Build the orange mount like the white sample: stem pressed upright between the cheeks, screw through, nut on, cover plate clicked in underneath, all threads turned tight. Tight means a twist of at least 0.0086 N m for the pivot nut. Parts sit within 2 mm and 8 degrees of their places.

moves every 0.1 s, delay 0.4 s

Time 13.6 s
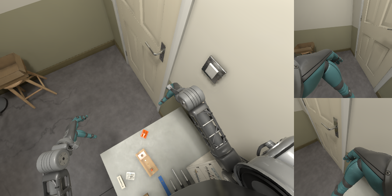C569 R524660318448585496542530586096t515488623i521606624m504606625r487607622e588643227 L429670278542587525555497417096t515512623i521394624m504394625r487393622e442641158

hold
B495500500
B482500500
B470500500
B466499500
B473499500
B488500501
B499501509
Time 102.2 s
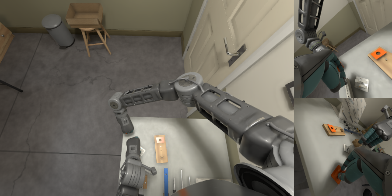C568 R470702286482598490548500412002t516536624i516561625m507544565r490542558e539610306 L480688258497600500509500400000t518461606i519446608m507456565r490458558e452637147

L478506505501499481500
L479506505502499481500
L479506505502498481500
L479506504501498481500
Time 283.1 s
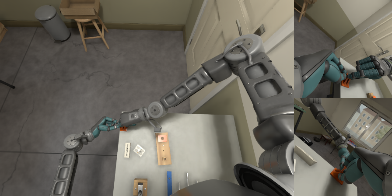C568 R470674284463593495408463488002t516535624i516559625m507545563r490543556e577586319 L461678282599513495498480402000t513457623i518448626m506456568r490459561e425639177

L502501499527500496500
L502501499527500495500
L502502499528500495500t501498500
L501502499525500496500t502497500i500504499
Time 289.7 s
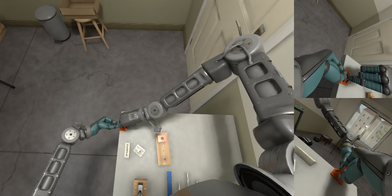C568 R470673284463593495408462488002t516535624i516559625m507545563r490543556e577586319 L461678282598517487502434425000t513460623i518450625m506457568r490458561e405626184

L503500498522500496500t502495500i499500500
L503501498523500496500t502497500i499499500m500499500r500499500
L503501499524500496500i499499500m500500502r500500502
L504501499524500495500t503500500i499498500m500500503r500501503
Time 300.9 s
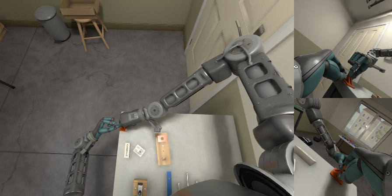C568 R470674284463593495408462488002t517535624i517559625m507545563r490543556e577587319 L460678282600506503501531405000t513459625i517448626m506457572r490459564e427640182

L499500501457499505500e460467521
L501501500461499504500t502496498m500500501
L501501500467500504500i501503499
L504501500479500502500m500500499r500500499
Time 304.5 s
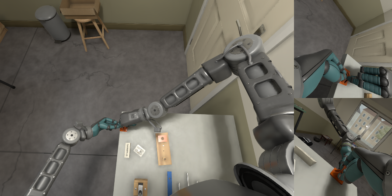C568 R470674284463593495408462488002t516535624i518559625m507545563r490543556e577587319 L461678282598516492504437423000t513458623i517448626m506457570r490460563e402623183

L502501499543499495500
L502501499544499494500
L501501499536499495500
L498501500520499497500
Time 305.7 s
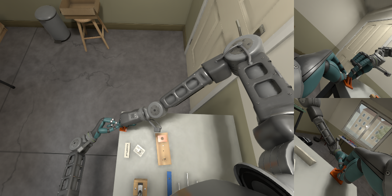C568 R470674284463593495408462488002t518535624i517559625m507545563r490543556e577587319 L460679282600508501500515401000t513459623i517448626m506457570r490460563e424639180

L501501501463499504500
L503501500471499503500
L505500499484500502500
L506500499498500500500
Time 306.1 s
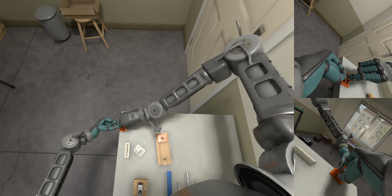C568 R470674284463593495408462488002t518535624i517559625m507545563r490543556e577587319 L460678281599515494502451413000t513459623i517448626m506457570r490460563e405626180

L505500499515500498500
L504500498528500496500
L504500498535500496500
L503500499538500495500
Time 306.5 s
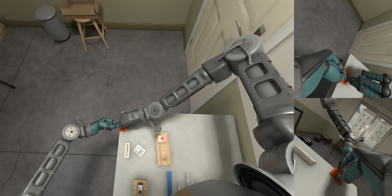C568 R470674284463593495408462488003t518535624i518559625m507545563r490543556e577587319 L461678282598516488506421439000t513459624i517448625m506457570r490460563e399620188

L503500499539500495500
L503501498536499496500t502497500i500503499
L502501499522498497500i500504499e522514496
Lt502497500
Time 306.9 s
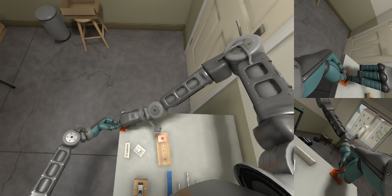C568 R470674284463593495408462488003t518534624i518559625m507545563r490543556e577586319 L461678282599516493503445417000t513458623i517447626m506457570r490460563e404625181

Lt502497500
Rt500516494
L502501499505500499500t502496499
L502501499521500498500
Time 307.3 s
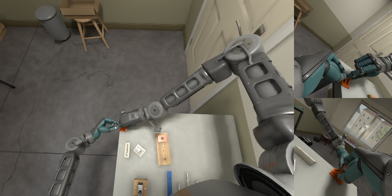C568 R470673284463593495408463488003t518534624i517559625m507545563r490543556e577586319 L462678281599512500501487401000t513458624i517447626m506457570r490460563e416634176

L502501499535500496500
L502501499542500495500t502497499
L500501499539499495500
L498500500525499497500i501504499
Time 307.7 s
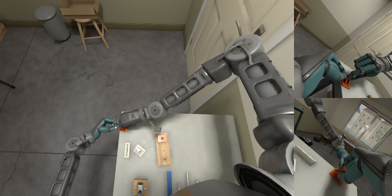C568 R470674284463593495408462488003t518534624i517558625m507545563r490543556e577587319 L461678282599511500501491400000t513458624i517447626m506457570r490460563e417635177

L496500500504499499500
L495500500478500502500
L496500500459500505500e467488462
L498500500453500505500e456479467
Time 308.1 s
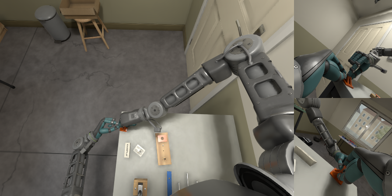C568 R470674284463593495408462488003t518534624i517559625m507545563r490543556e577587319 L462678281600504504502542409000t513458624i517447626m506457570r490460563e431642187

L499500500454499505500t501497499
L500499501455499505500i500503499
L500500500455500505500
L499500501456500505500
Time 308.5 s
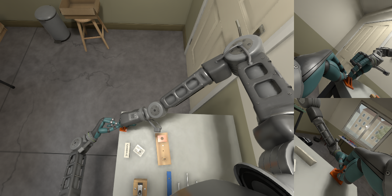C568 R470674284463593495408462488003t518534624i517559625m507545563r490543556e577587319 L460678282600508502500520402000t513458624i517447626m506457570r490460563e425640181

L499501501461499504500
L501501500468499504500i501503499
L505500499481500502500
L506500499t502497499
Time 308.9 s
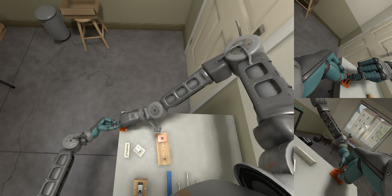C568 R470674284463593495408462488003t518534624i517559625m507545563r490543556e577587319 L460679282599515494501455411000t513459624i517448626m506457570r490460563e406627180

L505500499510500499500
L503500499525500497500
L503500498534500496500i500502499
L503500499537500495500t501498499
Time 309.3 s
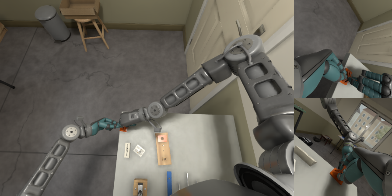C568 R470674284463593495408462488003t518534624i517559625m507545563r490543556e577587319 L461679282598516488505420440000t513459624i518448626m506457570r490460563e399619189

L503500499539500495500
L502501499541499495500
Rt499516495 L502501499542499495500
L502501499542499495500e543524511
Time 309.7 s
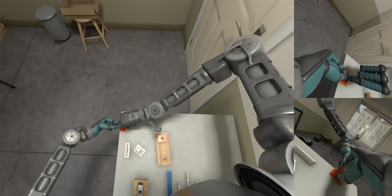C568 R470674284463593495408462488003t518534624i517558625m507545563r490543556e577587319 L461678282598516492503441419000t514458624i518447626m506457570r490460563e403624182

L501501499543499494500
L501501499542499494500
L499501500529499496500
L496500500
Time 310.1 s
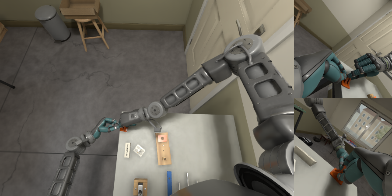C568 R470674284463593495408462488003t518534624i517558625m507545563r490543556e577587319 L462678282599511499500495400000t513458623i518447626m506457570r490460563e419636177

L495500500486499502500
L496500500463500504500e471491463
L497500499453500505500e458482464
L499499500453499505500
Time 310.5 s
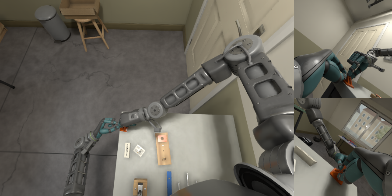C568 R470674284463593495408462488003t517534624i517559625m507545563r490543556e577587319 L462678282600503504502547412000t513458623i518447626m506457570r490460563e432642189

L500499501455499505500
L500500501456500505500
L499500501456500505500
L500500501459499504500
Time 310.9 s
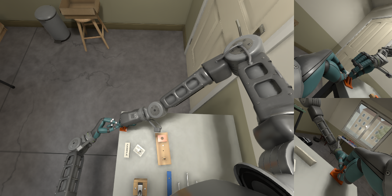C568 R470673284463593495408462488003t517534624i517559625m507545563r490543556e577587319 L460678282599511500500499400000t513458623i518447626m506457570r490460563e417635177

L501501500465499504500e480477527
L503501500477500503500
L505500500490500501500
L506500498505500499500
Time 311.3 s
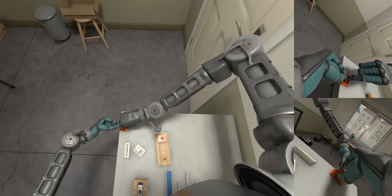C568 R470674284463593495408462488003t517534624i517559625m507545563r490543556e577587319 L460678282599515493502446416000t513458623i518447626m506457570r490460563e403625181

L504500498521500497500
L503500498531500496500
L503500498536500496500
L503500499539500495500
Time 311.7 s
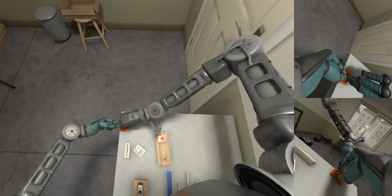C568 R470674284463593495408462488003t517534624i517558625m507545563r490543556e577587319 L461679282598516488505421439000t513459623i518448625m506457570r490460563e398619188

L502501499540499495500
L502501499541499495500
L502501499542499495500
L502501499543499495500
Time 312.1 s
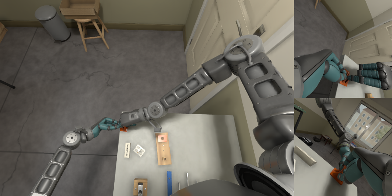C568 R470674284463593495408462488003t517534624i517558625m507545563r490543556e577587319 L461678282599515493502449414000t513458623i518447626m506457570r490460563e404625181

L501501499544499495500
L500501499534499495500e522508534
L497501500518499497500i500502500
Rt502516495 L495500500493500501500
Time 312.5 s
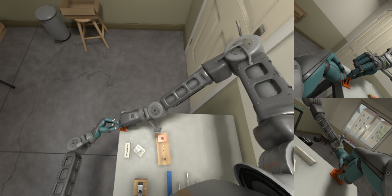C568 R470674284463593495408462488003t517534624i517558625m507545563r490543556e577587319 L462678282599510501500505400000t513458623i518447626m506457570r490460563e422638178

L494500500468500504500
L494500499455500505500
L496500500452499505500
L497501502453499505500e450469492
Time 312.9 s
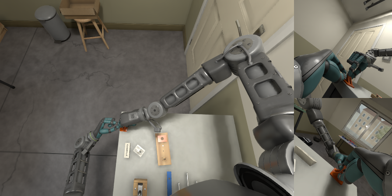C568 R470674284463593495408462488003t517534624i517559625m507545563r490543556e577587319 L461678282600503505503548412000t513458623i517447626m506457570r490460563e430641188

L497502501455500505500
L496502500464499504500
L498501500481499502500
hold
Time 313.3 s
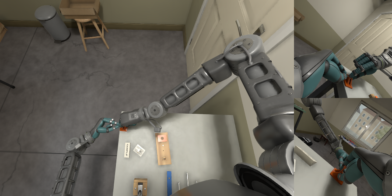C568 R470674284463593495408462488003t517534624i517559625m507545563r490543556e577587319 L459679282599511500500495400000t513459623i517447626m506457570r490460563e418636178

Li500503499
hold
L502499500492500500500
L507498499475500502500
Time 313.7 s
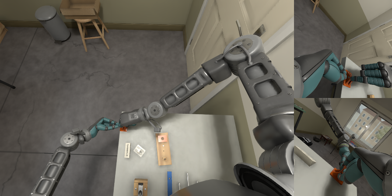C568 R470674284463593495408462488003t516534624i518559625m507545563r490543556e577587319 L458679282599515494503449414000t513459623i517447626m506457570r490460563e404625181

L508498499468500504500
L508499500479500503500
L508501498496500501500
L506501497514500498500
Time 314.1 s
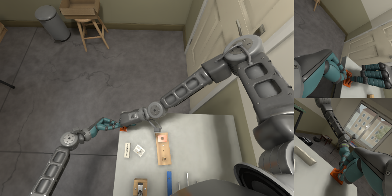C568 R470674284463593495408462488003t516534624i518559625m507545563r490543556e577587319 L459679282599515493503444417000t513459624i517448626m506457570r490460563e403624182

L504500497527500496500i501501499
L504500498534500496500
L504500499538500496500
L503501499540499496500t502498500i500503499
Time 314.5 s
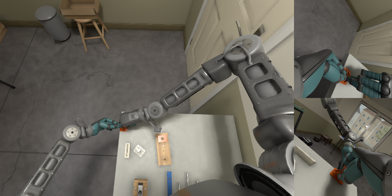C568 R470674284463593495408462488003t516534624i518559625m507545563r490543556e577587319 L461679282598516489506423436000t513459624i517449626m506457570r490460563e398619188

L503501499541499495500
Rt503516495 L503501499541499495500t502497500
L503501499542499495500i500505499e541523516
L502502499543499495500
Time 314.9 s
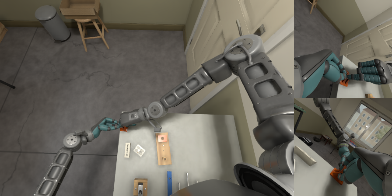C568 R470674284463593495408462488003t516534624i518558625m507545563r490543556e577587319 L462678281599515495502459409000t513457623i518448625m506457570r490460563e407628179

L501501499539499496500t502497500
L499501500524499497500
L496501500504499499500
L496501500479500502500
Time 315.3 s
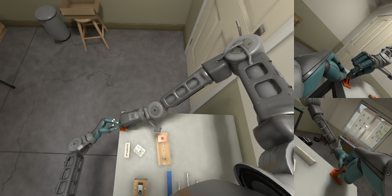C568 R470674284463593495408462488003t517534624i518558625m507545563r490543556e577586319 L462678281600507503501524403000t513457624i517447626m506457570r490460563e428641183

L497500499460500504500i500504499e468488462
L498499499453500505500t501497499
L499499500454500505500
L500499502456500505500t502498499
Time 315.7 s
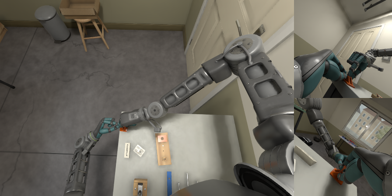C568 R470674284463593495408462488003t517534624i518559625m507545563r490543556e577587319 L461678282600503505503548413000t513458624i517447626m506457570r490460563e432642189

L501500501456500505500m500500501
L500501500457499505500t502497499
L500501500462499504500
L501501500468499503500m500500499e481479525
